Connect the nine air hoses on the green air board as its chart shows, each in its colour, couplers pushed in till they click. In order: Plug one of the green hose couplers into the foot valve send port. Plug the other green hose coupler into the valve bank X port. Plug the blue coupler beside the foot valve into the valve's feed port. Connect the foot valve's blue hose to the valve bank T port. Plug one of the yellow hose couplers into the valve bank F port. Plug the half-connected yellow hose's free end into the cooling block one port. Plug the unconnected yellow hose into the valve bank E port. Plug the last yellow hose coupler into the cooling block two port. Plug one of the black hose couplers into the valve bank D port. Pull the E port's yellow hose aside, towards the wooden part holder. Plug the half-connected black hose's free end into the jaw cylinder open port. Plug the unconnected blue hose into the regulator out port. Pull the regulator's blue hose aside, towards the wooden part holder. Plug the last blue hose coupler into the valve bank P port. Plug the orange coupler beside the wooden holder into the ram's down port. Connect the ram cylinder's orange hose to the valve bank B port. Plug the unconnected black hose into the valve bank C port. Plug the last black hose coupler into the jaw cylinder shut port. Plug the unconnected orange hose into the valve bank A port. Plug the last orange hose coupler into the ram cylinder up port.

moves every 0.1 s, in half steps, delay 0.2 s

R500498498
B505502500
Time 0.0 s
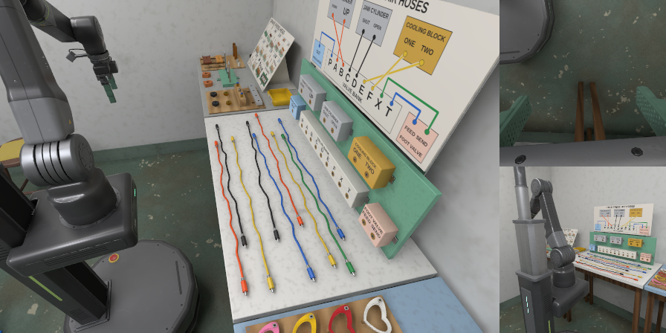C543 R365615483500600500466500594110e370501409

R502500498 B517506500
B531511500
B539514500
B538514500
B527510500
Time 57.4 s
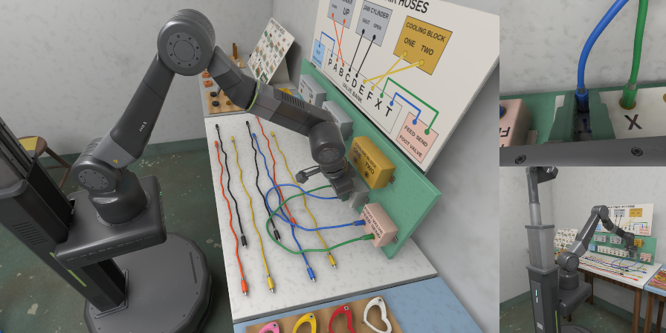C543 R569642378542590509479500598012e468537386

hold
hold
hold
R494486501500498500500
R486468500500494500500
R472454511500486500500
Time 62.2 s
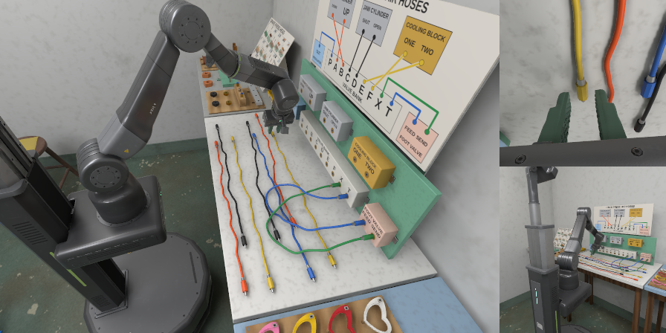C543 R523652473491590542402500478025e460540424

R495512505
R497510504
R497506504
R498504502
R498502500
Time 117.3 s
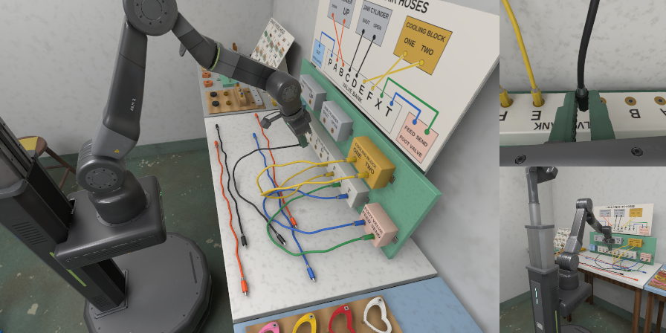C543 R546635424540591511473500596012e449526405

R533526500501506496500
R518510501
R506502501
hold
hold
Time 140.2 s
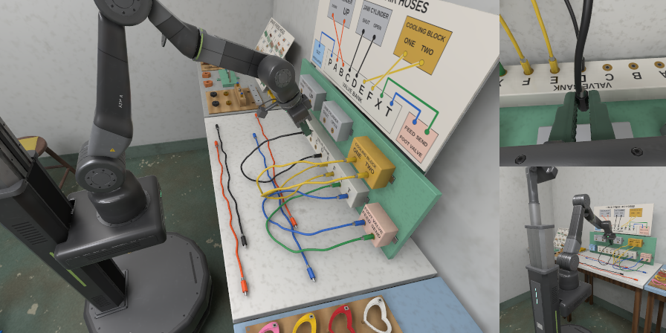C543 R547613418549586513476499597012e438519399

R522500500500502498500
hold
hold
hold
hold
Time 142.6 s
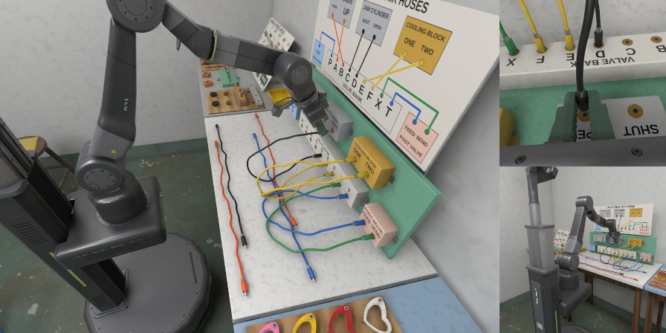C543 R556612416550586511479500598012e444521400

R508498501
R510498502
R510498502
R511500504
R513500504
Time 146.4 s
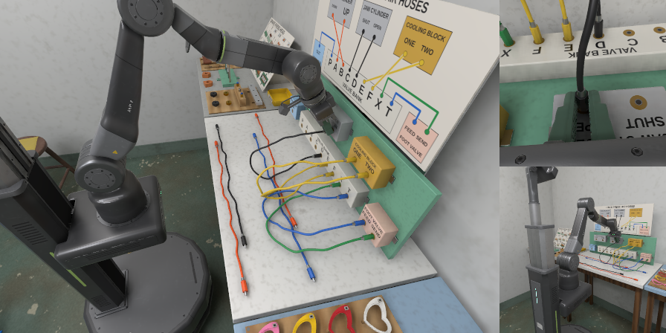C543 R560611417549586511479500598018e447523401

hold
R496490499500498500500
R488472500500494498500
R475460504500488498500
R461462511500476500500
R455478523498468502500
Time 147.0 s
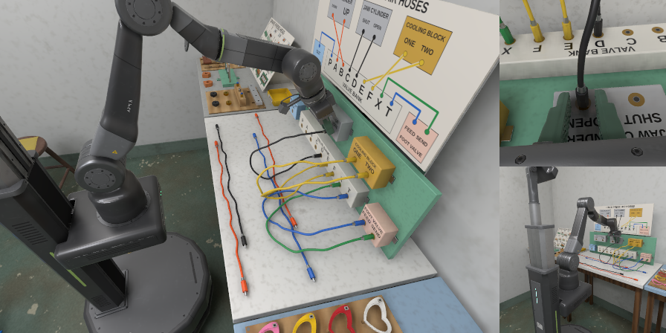C543 R559608417549586513476500597025e443521399

R454496530498464502500
R453512538500462502500
R452526540500464502500
R452532540500464502500
R452534542498462502500
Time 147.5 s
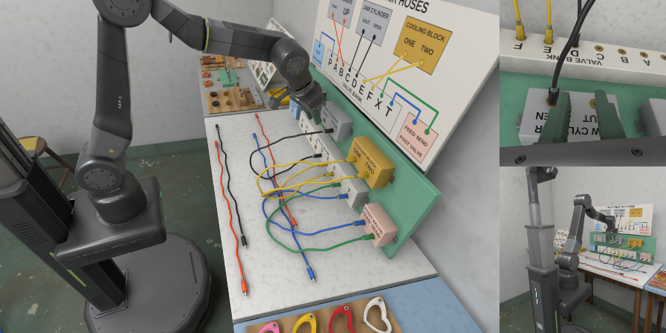C543 R547606425542587526447501585025e437518398

R452536544498462502500
R450538544500464502500
R450538544500464502500
R450538544498462502500
R450538542498462502500
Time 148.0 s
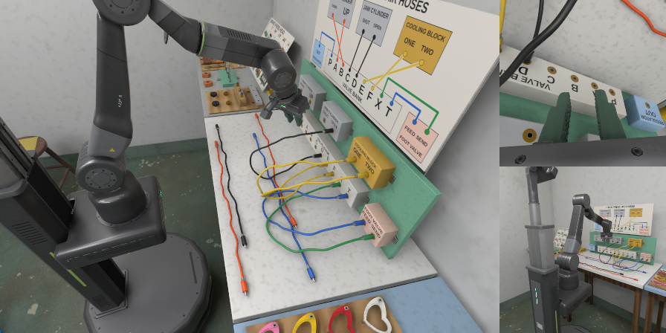C543 R534616437530588537422501562025e437518401

R450538540498464500500
R452536540498464500500
R454534541500464502500
R454534541500464502500
R457532539498462502500
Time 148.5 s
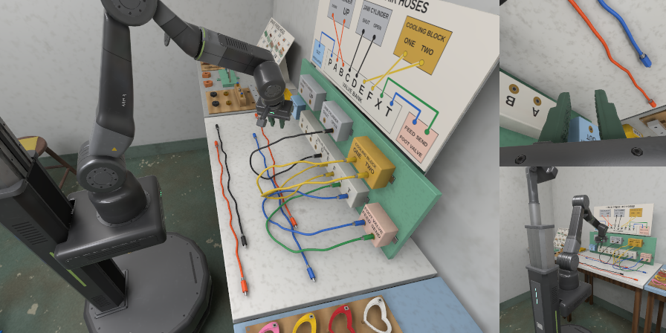C543 R521627448516589543405502531025e439520405

R457532539498462500500
R459532539498464500500
R461534538498466500500
R467536537498468500500
R474538532498472500500
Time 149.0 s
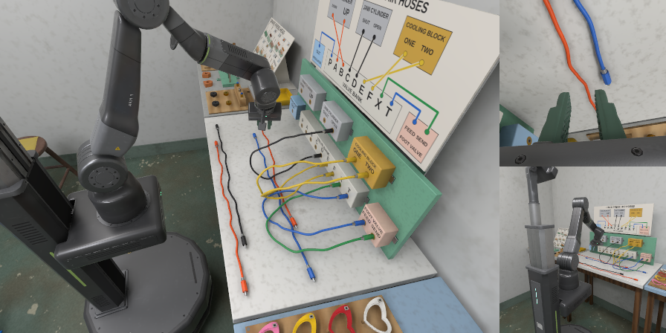C543 R510636459500590544400502497025e443524412

R484534524500480500500
R489526516500488500500
R495512507500494500500
hold
hold
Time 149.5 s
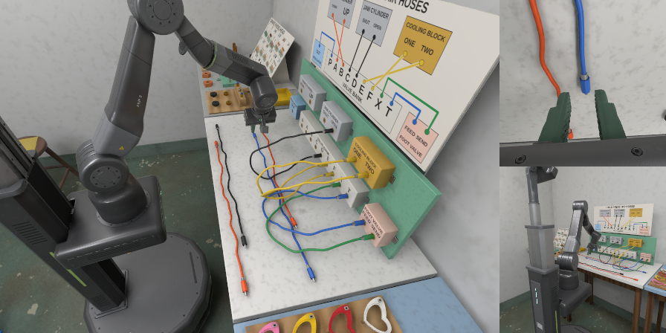C543 R505645467492590542403501478025e447528417

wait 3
R500498498
hold
R500498498
hold
R498498498
R498500500
R495512507
R491526517500498502500
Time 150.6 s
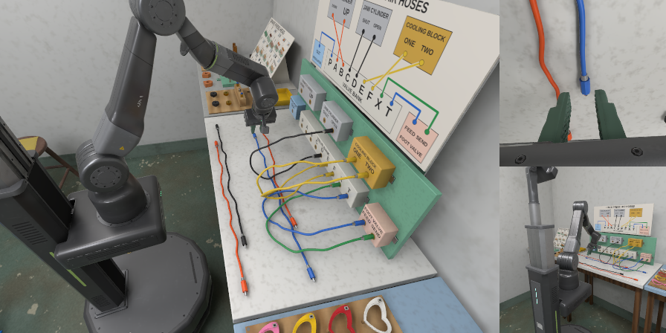C543 R505645466491590542403501477025e447528417

R491530519
R493528517
R494522511
R495518507
R497512506
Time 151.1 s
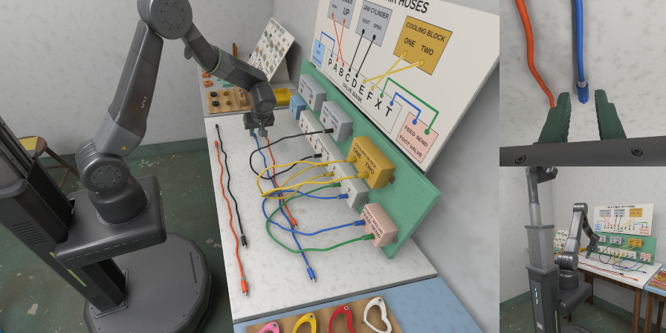C543 R504653471490590542403500476025e450531422

R497510504
R498506502
R498504502
R500502502
hold
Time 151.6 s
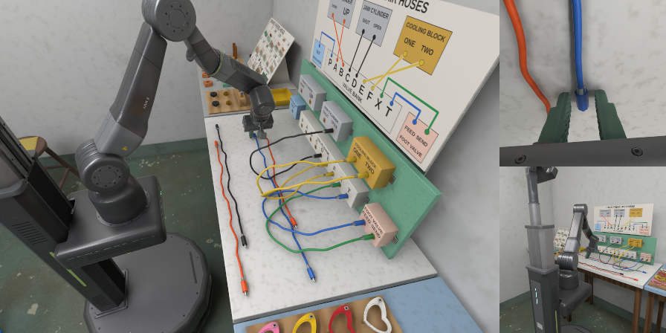C543 R503655472490590542403500476025e451533423

hold
R498498498502500500475
hold
hold
hold
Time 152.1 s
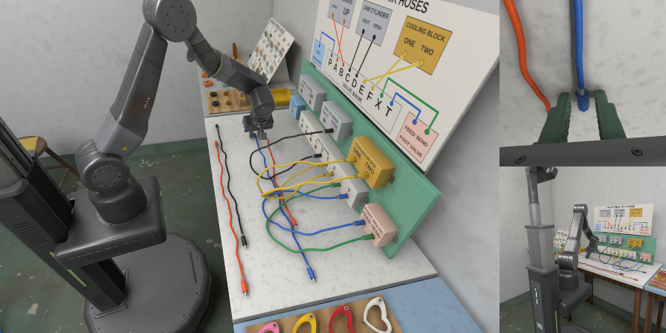C543 R504656472490590543403500477025e451533423

hold
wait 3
R489480494500502500500
R478458486498508500500
R460440475498520500500
R443434466500528500500
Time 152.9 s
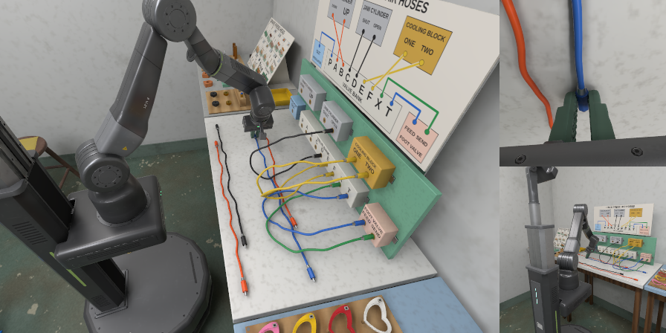C543 R502653471490590543402500478012e448530421

R437432467502532500500
R440434471502536500500
R447434478504536501500
R453432488504536501500
R460432497506536499500
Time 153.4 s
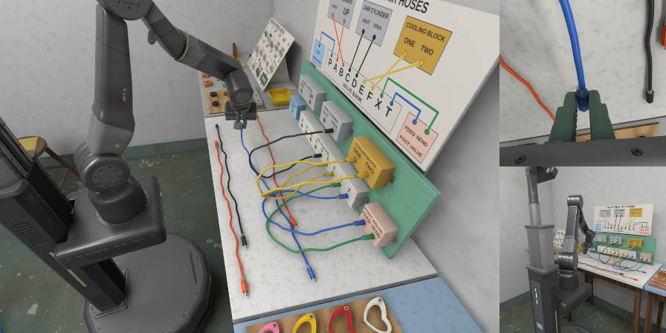C543 R488636464503590544400500507012e424515407

R466432506509536497500
R473434514509536497500
R480434519509536497500
R487436526511536496500
R491438529511536494500
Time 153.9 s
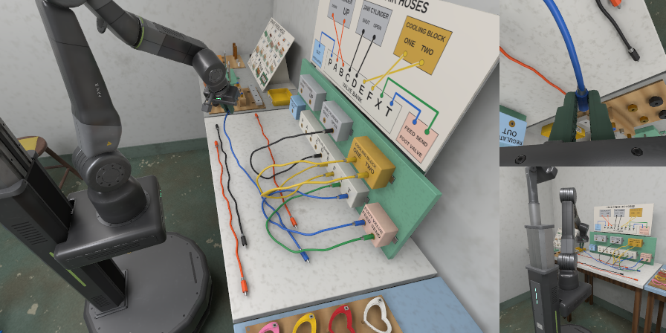C543 R479618465520586546408501540012e405510394

R494440535509536494500
R497442540509536494500
R502446545512536492500
R506450548512536490500
R509454550510536490500
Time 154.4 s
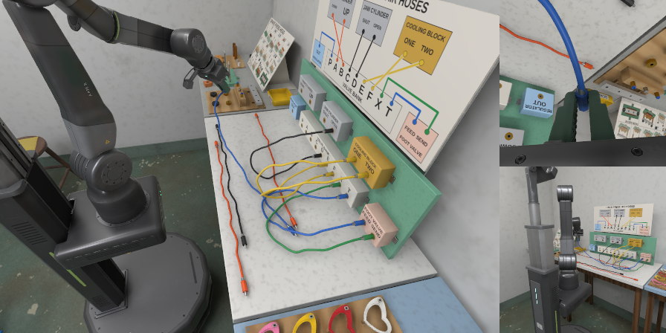C543 R477601474541581543426501568012e399509390

R513458551510534490500
R519466552508534489500
R527474554508536489500
R539490554506536491500
R550506549503536492500
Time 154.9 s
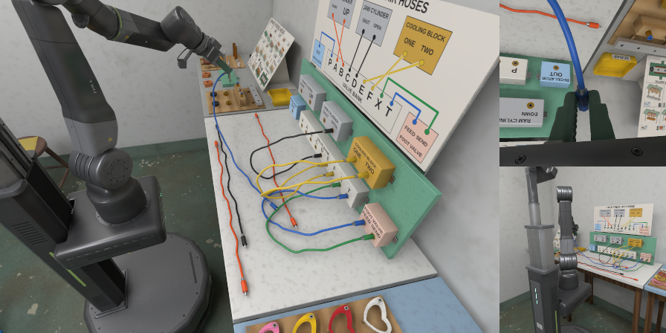C543 R480590488561573532452501588012e402510400

R564530540503534496500
R574550531502530500500
R578566518499522504500
R574574509499516508500
R569580500500510512500
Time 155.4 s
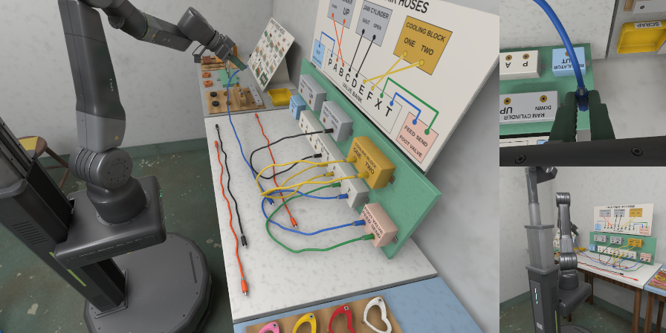C543 R497597500570570513481500598012e414518424

R568582496500504514500
R565584491497500518500
R561584490497496520500
R559584490498494522500
R559582488498492524500
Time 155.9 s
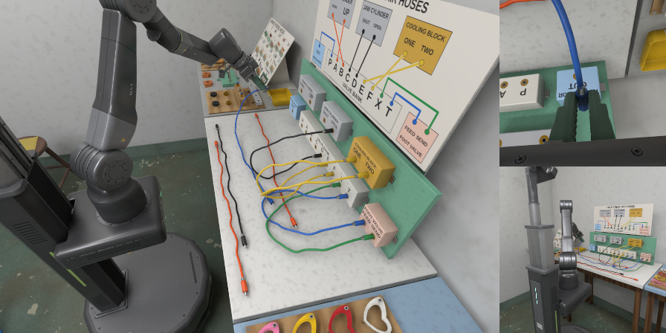C543 R516620500561579507487501599012e430529437

R558572492496490522500
R556560494497492516500
R547542498498494510500
R536524500499496506500
R520508501
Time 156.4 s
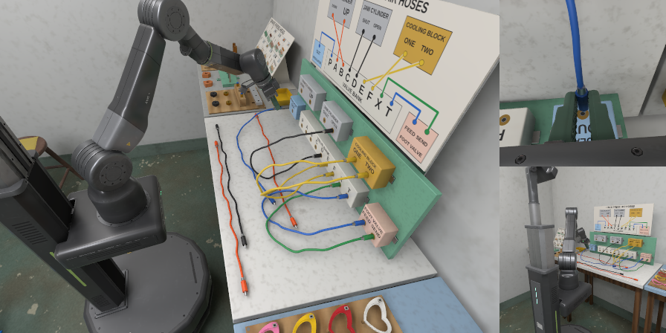C543 R532640499544589509480500598012e446542443

hold
hold
hold
hold
hold
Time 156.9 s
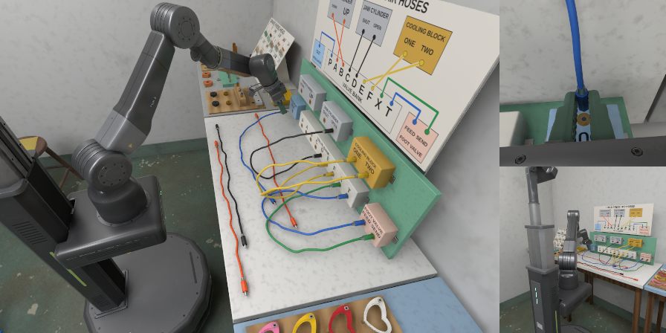C543 R536643499543590509478500598012e448544444

hold
hold
hold
R505496497
R509496497
R510496500
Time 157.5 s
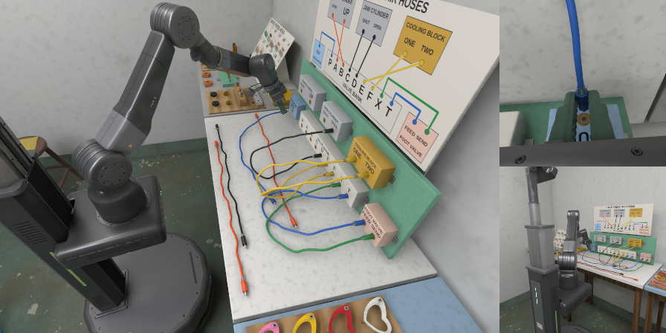C543 R536642499543590509478500598012e448544444

R510498500500502500500
R510498500
R510498500
R510498500
R510498502
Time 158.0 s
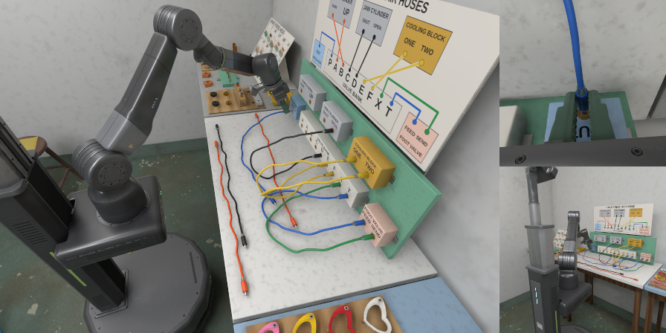C543 R539642500543590509479500598012e450546445

R510496502
R512496500
R514496500
R518498503
R520498503
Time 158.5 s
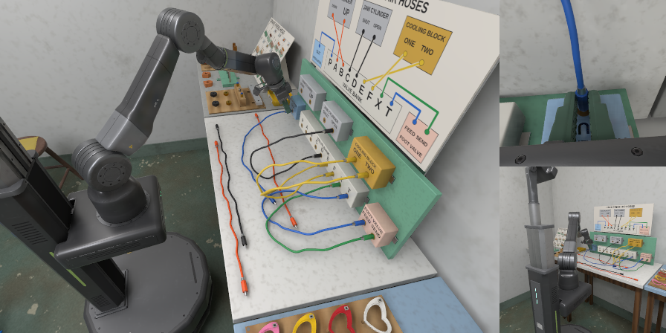C543 R541642500542591508479501598012e451548446

R522496504
R520496503
R524496504
R500498498500500498500
R500498498503500496500
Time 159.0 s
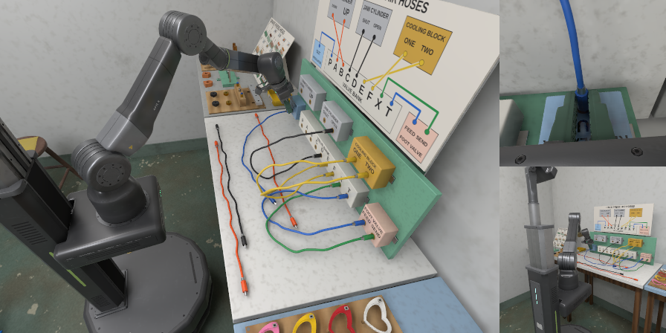C543 R542642500540591507479501598012e453550446

hold
hold
R502496498500500498500
hold
R498498498500500500500
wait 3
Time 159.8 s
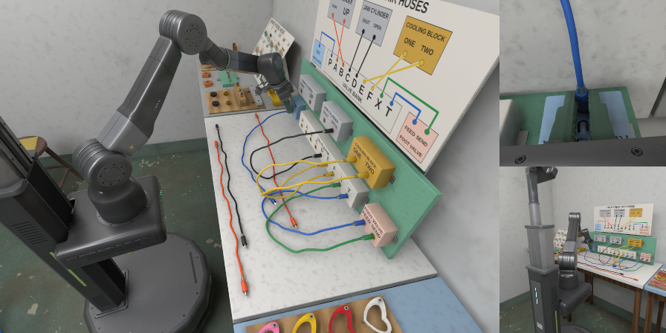C543 R542642500541591508479501598012e452548446

R498498498500500500513
hold
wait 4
R498494498
R493478495503502496500
R482460489503506496500
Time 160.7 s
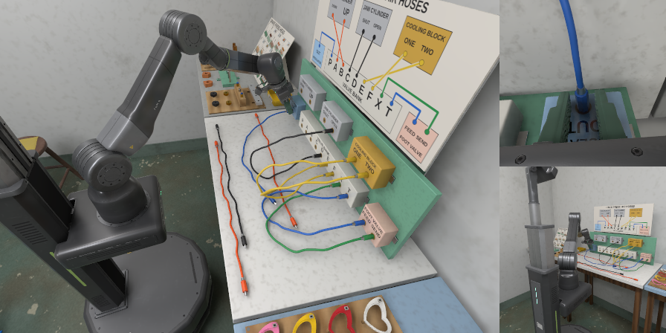C543 R542643500541591508479501598025e452548446

R468458474502518500500
R461472457501530504500
R460494440499534506500
R459512432499536506500
R458524426501536504500
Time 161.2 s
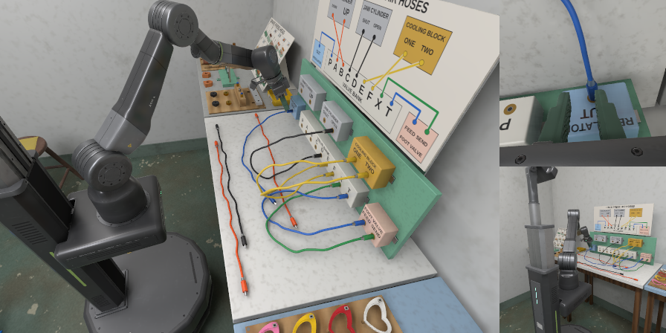C543 R535635494542591503495499600025e446540441

R457530423503536505500
R453530419501538506500
R447526418501538506500
R442520415503536507500
R438514412503536505500
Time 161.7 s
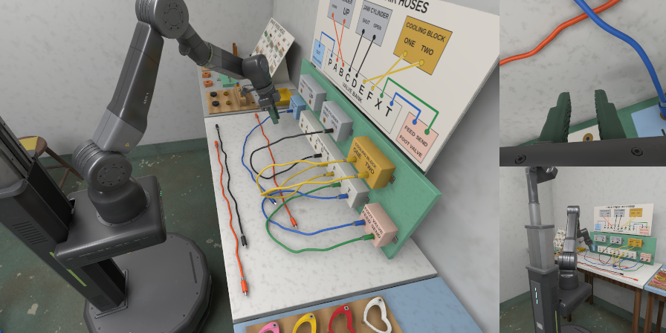C543 R524642473536593490530499596025e442533434

R438508412503538505500
R438500414503538507500
R442494415503536507500
R446490415503536505500
R451488420503536505500
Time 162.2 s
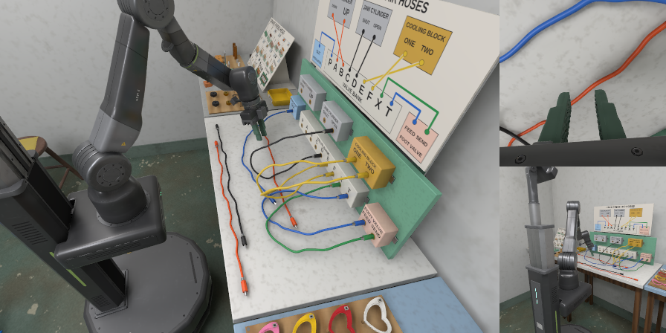C543 R507645450526595483560498580025e435525424

R456490425503536505500
R465498431503534505500
R474506441504530503500
R485518457504524503500
R493524472502516502500
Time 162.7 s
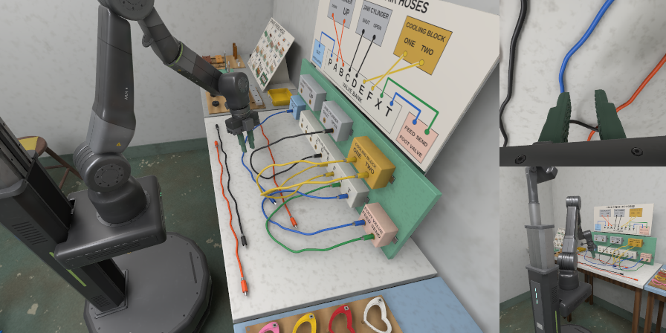C543 R496644430516596479583498556025e431519414

R498518487500510500500
hold
R498500500500500500500
hold
hold
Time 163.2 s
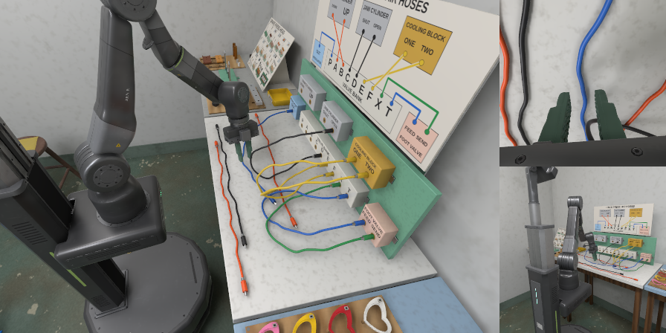C543 R495648425513597479589498546025e433520414

R500504498
R500510498500500502500
R501518496499500504500
R501522496
R501518496
R499514496
